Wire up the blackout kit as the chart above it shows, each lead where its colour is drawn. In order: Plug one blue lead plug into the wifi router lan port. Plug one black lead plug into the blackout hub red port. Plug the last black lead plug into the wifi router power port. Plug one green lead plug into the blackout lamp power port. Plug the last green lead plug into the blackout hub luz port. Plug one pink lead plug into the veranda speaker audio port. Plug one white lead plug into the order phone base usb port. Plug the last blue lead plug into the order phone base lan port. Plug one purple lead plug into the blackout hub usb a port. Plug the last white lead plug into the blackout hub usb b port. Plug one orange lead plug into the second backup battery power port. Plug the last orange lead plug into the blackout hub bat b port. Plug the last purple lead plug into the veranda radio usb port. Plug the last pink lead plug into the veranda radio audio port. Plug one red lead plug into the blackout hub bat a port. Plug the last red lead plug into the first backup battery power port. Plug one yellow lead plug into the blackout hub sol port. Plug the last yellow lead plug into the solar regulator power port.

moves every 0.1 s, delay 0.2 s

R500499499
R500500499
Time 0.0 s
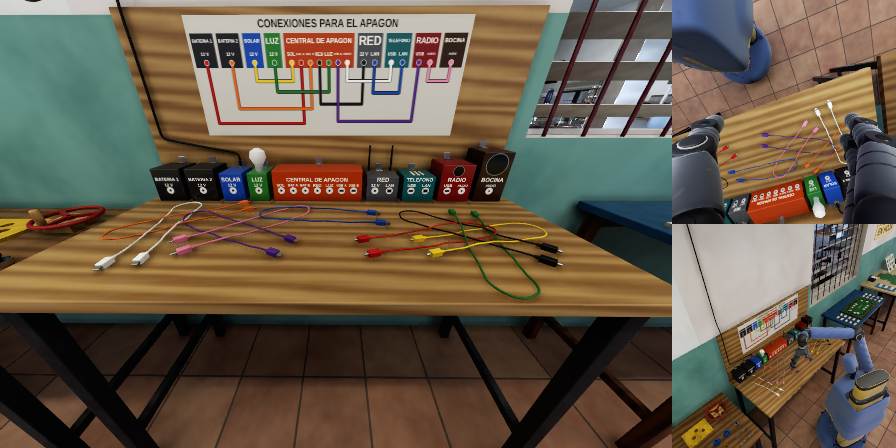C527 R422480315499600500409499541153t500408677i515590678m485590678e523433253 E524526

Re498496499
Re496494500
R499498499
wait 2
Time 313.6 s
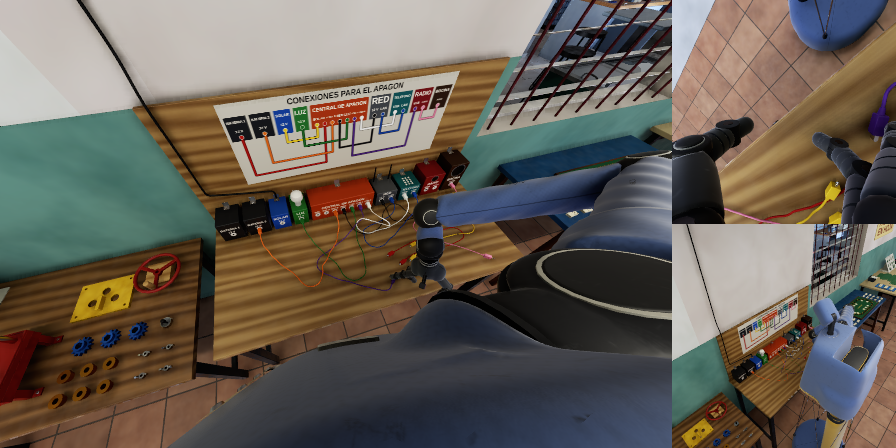C555 R583711325525595484418530549118t500448677i515626656m485551678e658585339 E480554

R503494498e492485513
R507496495499500498500e501488503
R507500494e504493498
R503503496e503495499
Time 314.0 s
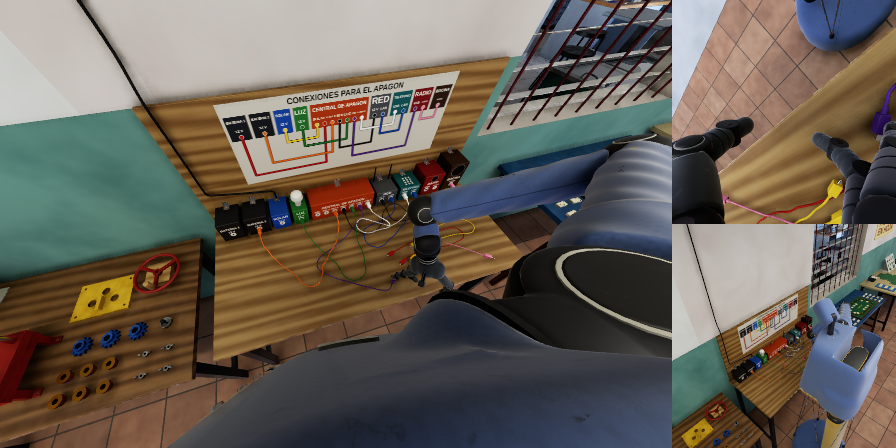C555 R584709325529594483419534549118t500448677i515626656m485551678e654580344 E480554

R500504498e501496501
R499503499e499495503
R498501499e499495503
R497501500e498496504
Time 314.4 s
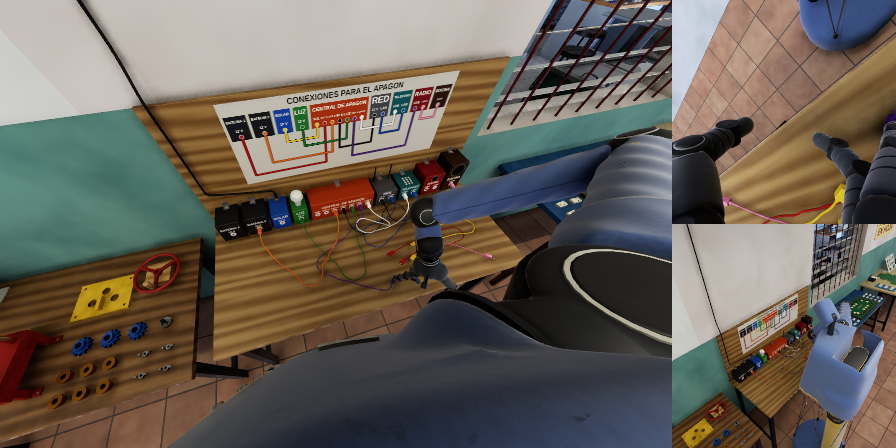C555 R585710324529594482419534548118t500448677i515626655m485551678e653578346 E480554

R497501501i500501498e497497505
R496501501i500503497e495497507
R495501501e493500508
R495501501i500504496e494501507
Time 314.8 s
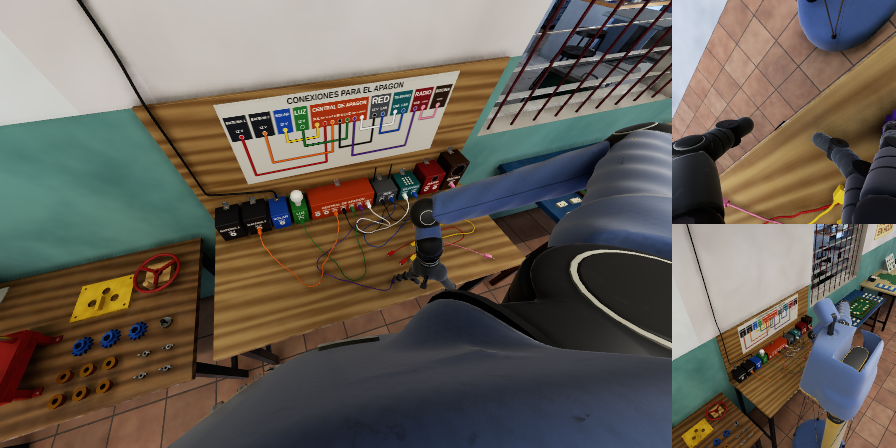C555 R585711325528594483419533549118t500448677i515625656m485551678e652577348 E480554

R497500501i500501500e497500504
Ri500498502
Ri500495505
Ri500493506
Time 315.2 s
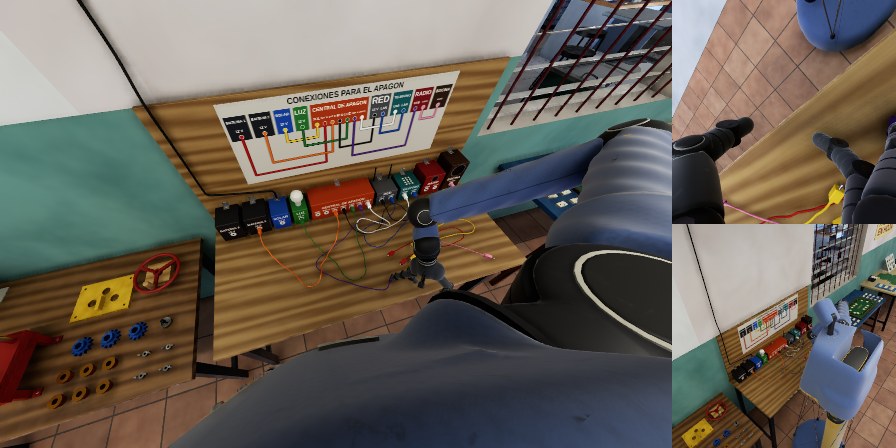C555 R583711325528594483419533548120t500448677i515630652m485551678e651576349 E480554

Ri500499501
Ri500504496
Ri500504496
Ri500504496
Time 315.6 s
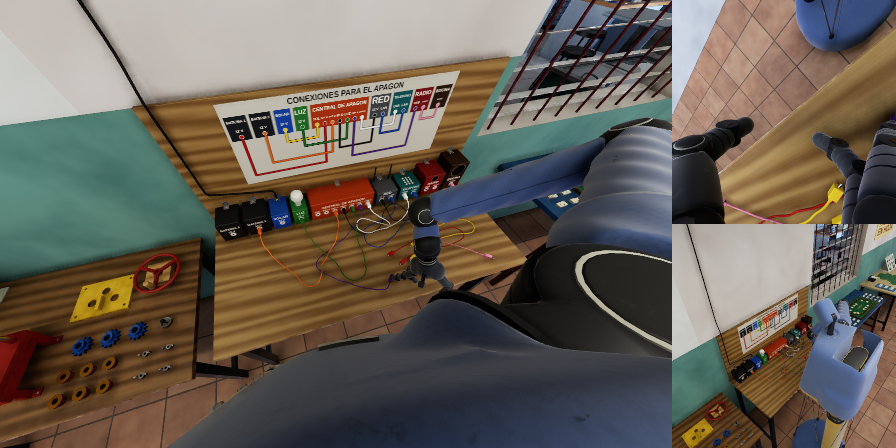C555 R583711325528595483419532549118t500448677i515626656m485551678e651576349 E480554

Ri500504496
Ri500504496
Ri500503497
R499498499
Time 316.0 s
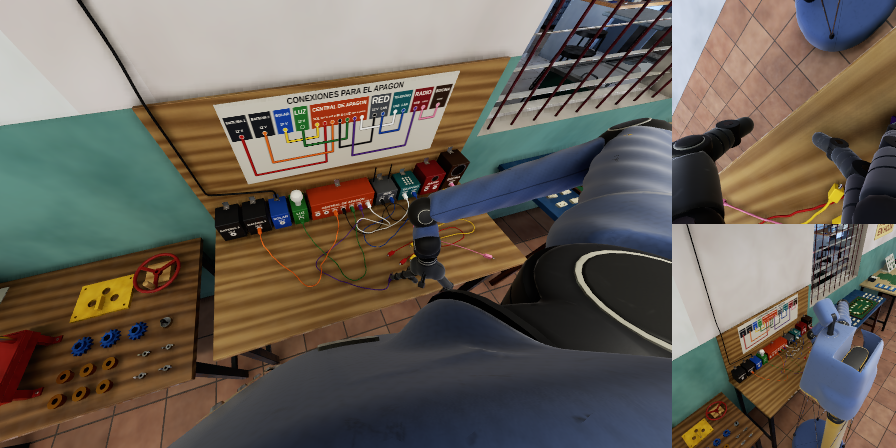C555 R583711325528594483419533548120t500448677i515630652m485551678e651577349 E480554

R499495500
R499493501
R497495501i500498502
R494498501i500496504
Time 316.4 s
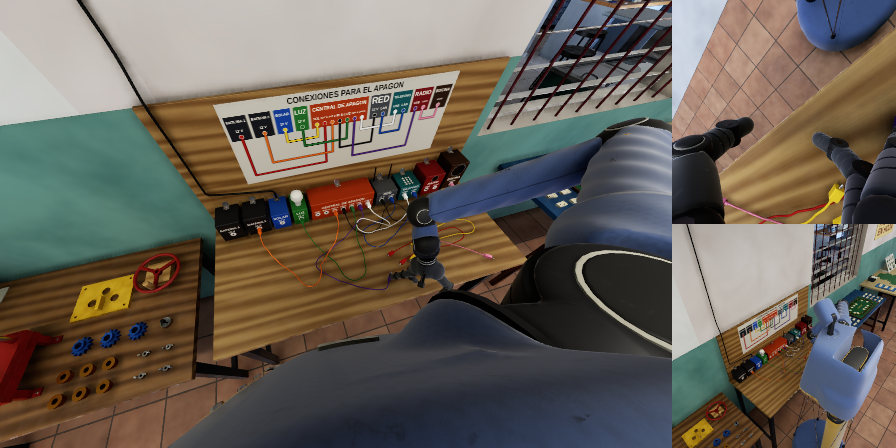C555 R583710326529594482419534548121t500448677i515632650m485551678e650576350 E480554

R495501500i500497503
R498503499
Ri500503497
Ri500504496
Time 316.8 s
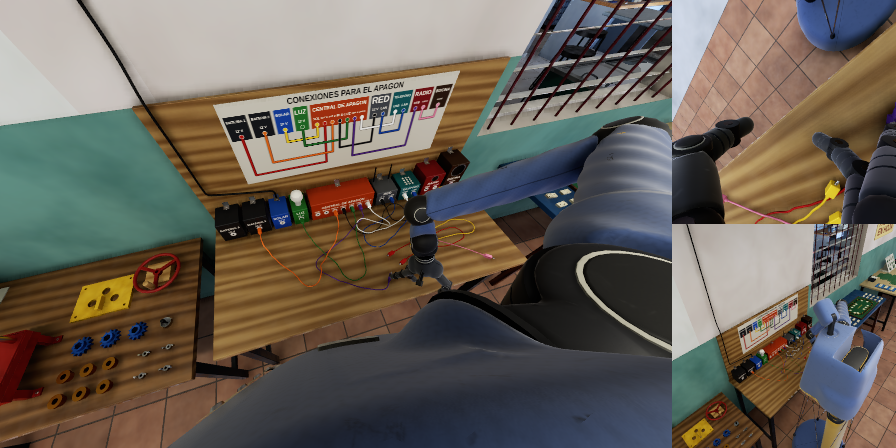C555 R582710326529594482419534548118t500448677i515626655m485551678e649577351 E480554

R501500498i500504496
R502499498i500504496
R502499498i500503497
R503499497
